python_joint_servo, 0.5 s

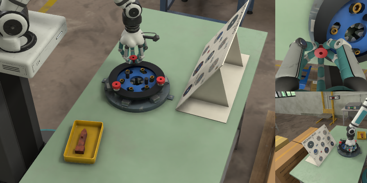R joints -31 28 120 0 33 169, 445 235 888, 0 0 -100, -74 -67 0, 28, tips 0 -22 145, 20 -7 145, 13 17 145, -13 17 145, -21 -7 145. Torso joints 698. Base. Camera 963 -1196 2108, -24 69 -68, 95 31 -2
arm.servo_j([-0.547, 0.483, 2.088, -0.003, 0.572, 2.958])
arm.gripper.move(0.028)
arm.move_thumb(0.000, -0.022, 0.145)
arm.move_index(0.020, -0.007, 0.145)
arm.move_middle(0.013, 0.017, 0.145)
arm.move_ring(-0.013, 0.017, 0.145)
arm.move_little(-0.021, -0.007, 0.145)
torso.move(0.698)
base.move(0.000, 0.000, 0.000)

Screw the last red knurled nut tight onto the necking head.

arm.servo_j([-0.549, 0.478, 2.091, -0.009, 0.571, 2.935])
arm.gripper.move(0.030)
arm.move_thumb(0.000, -0.023, 0.145)
arm.move_index(0.021, -0.007, 0.145)
arm.move_middle(0.013, 0.018, 0.145)
arm.move_ring(-0.013, 0.018, 0.145)
arm.move_little(-0.022, -0.007, 0.145)
